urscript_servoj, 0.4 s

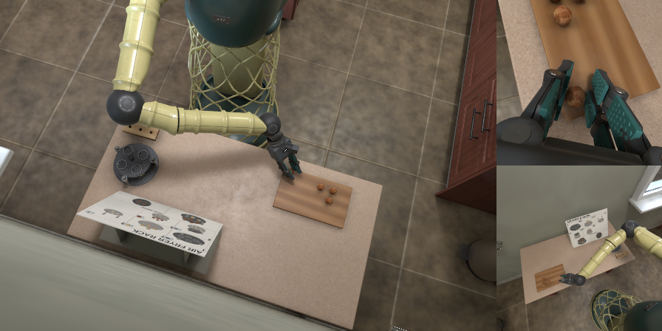R joints 78 4 68 106 28 54 76, 570 343 49, 41 53 -74, 78 -62 -1, 27. Torso joints 814. Camera 1051 211 1442, -32 -3 -95, -18 98 3
servoj([1.3581, 0.0660, 1.1899, 1.8457, 0.4944, 0.9388, 1.3351])
rq_move(194)
set_torso([0.814])

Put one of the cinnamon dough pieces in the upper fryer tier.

servoj([1.3670, 0.0657, 1.1947, 1.8523, 0.5045, 0.9434, 1.3341])
rq_move(195)
